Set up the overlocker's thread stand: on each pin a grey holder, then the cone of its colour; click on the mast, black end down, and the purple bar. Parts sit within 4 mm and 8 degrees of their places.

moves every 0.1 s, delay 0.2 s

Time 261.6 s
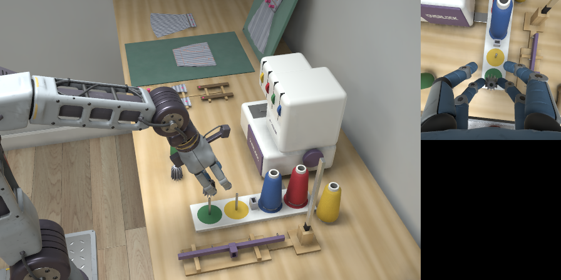C542 R503706446538591514534500406045t518469647i518530647m482520650r482481650e394622405

hold
R500503499
R500506499
R500509499
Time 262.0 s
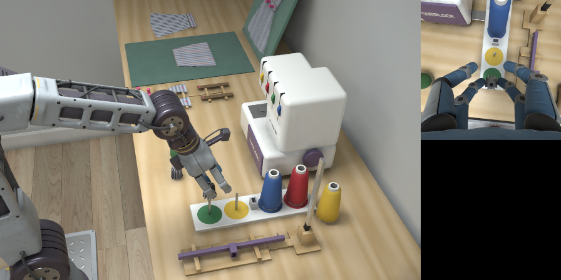C542 R503707445538591513533500406045t518469647i518530647m482520650r482481650e394622405

R500511499
R500517499
R500523500
R500528500
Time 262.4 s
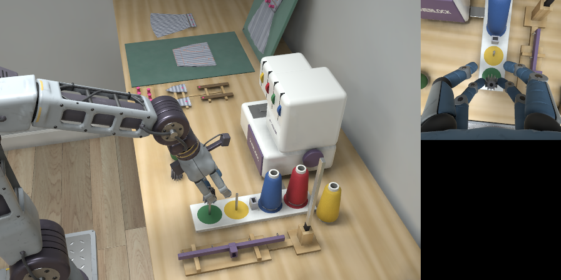C542 R503711444538591513533500406045t518469647i518530647m482520650r482481650e395622405

R500528500
R500521500
R500513500
hold
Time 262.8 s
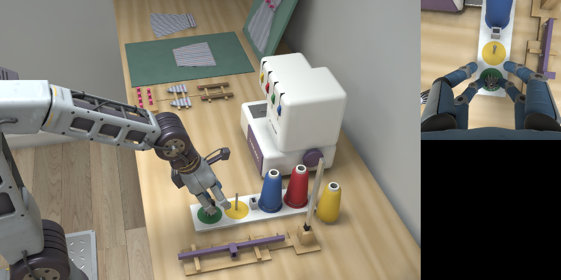C542 R503722444538591513533500406045t518469647i518530647m482520650r482481650e399622407

R500502500
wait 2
Rm500487496r500513496
Rm500496499r500504499
R500500500m500501500r500499500
Rt500499500i500501500
Rt500498500i500502500r500499500
Rt500498500m500501500
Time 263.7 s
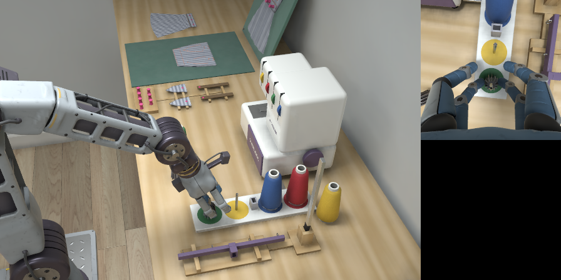C542 R503724444538591513533500406045t518469647i518530647m482521650r482480650e401622407

Rt500496500i500504500m500503499r500497499
Rt500494500i500506500m500505498r500495498
Rt500496500i500504500m500504497r500496497
R500499500t500501500i500499500
R500491500t500499500i500502500m500507498r500493498
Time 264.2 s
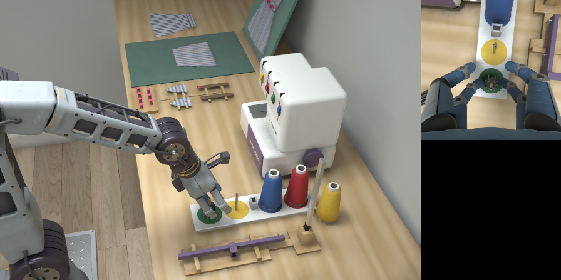C542 R503724444538591513533500406054t518465646i518534647m482524649r482477649e401622407

R500480500t500495500i500505500m500511499r500488499
R499466503500498499500t500495500i500505500r500490499
R497457507500495500500t500498500i500502500r500494500
R494453516500491500500t500501500i500499500m500502500
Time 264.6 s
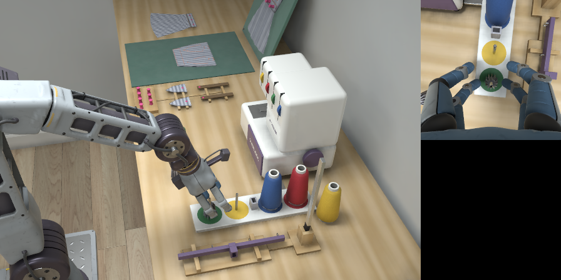C542 R503720444538591513533500406059t518462647i518537647m482531647r482470647e399622407

R491457525500489500500t500502500i500498500
R487466535500488500500t500503500i500497500
R485476542500488500500t500503500
R483485547500487500500t500503500i500498500
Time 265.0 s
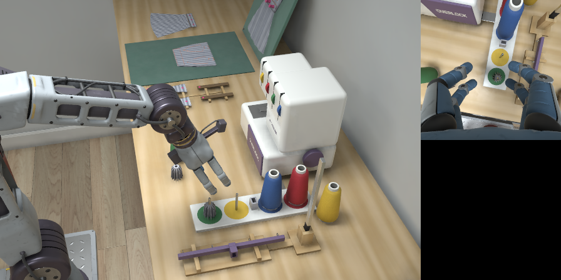C542 R501702451537591517543500410062t518460647i518539647m482536647r482464647e393622404

R482492549501487500500
R482497550501487501500
R482500550501487501500
R483501551500487500500
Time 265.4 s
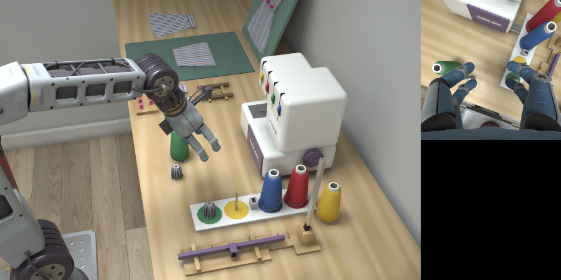C542 R494695469534591523558499419057t518464647i518537647m482536647r482464647e394622402

R482503550501488500500
R484507547501490500500
R485512541501492500500
R491516527500495500500
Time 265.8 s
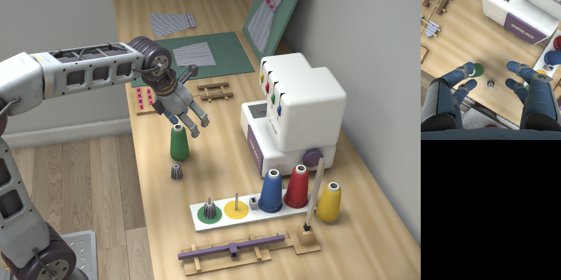C542 R486695489529591529572499430056t518464647i518536647m482536647r482464647e401622406

R496517511
R500512501
R500505499501500501500
hold
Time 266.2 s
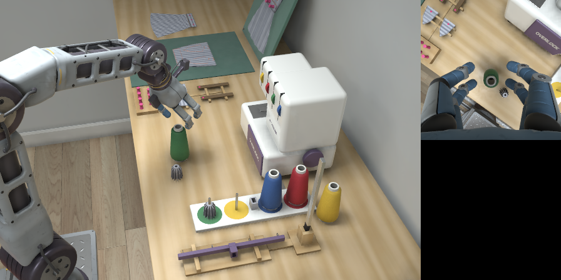C542 R481701501527591531577499436056t518464647i518536647m482536647r482464647e406622410

hold
R500509500
R500519501
R500523501
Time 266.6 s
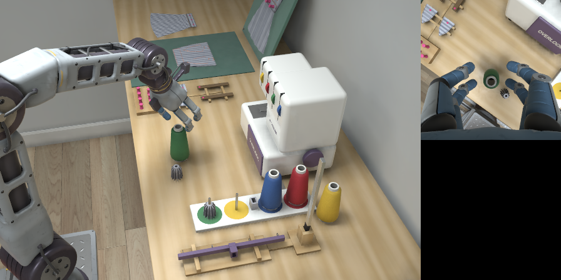C542 R481702501526591531577500436056t518464647i518536647m482536647r482464647e406622410

R500518500
R500510500
hold
R500501500
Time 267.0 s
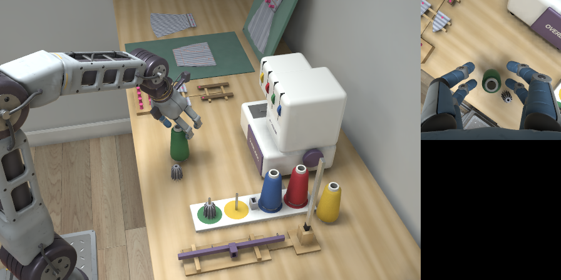C542 R481710501526591531577500436056t518464647i518536647m482536647r482464647e407622412

hold
Rm500492500r500508500
Rm500488502r500513502
Rm500488502r500513502
Rm500487501r500513501
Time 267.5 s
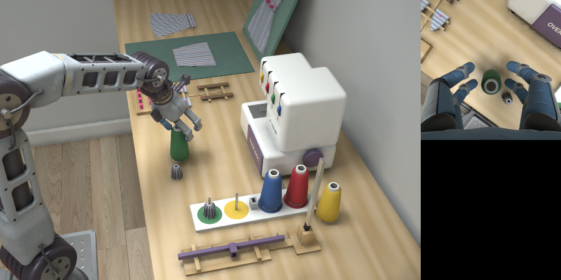C542 R481711501526591531577500436056t518464647i518536647m482533647r482467647e408622412

Rm500485500r500516499
Rm500484499r500517498
Rm500483497r500518497
Rm500483496
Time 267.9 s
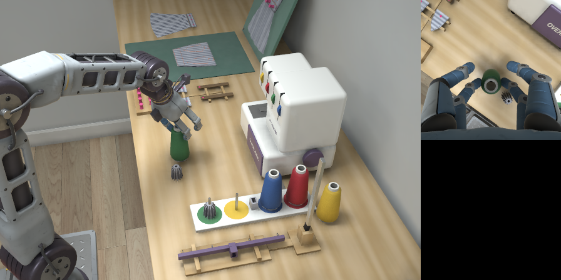C542 R481711501526591531577500436056t518464647i518536647m482526650r482475650e407622412

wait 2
R500491499
R501481496500501500500
R505472485500504499500
R510470471500508500500
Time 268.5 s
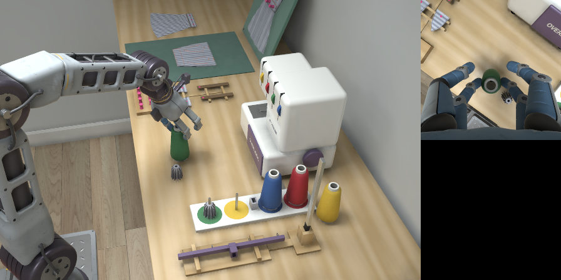C542 R481710501526591531577500436056t518464647i518536647m482526651r482475651e407622412

R514471460500511500500
R516476455500512500500
R517479453500513500500
R517481452500514500500
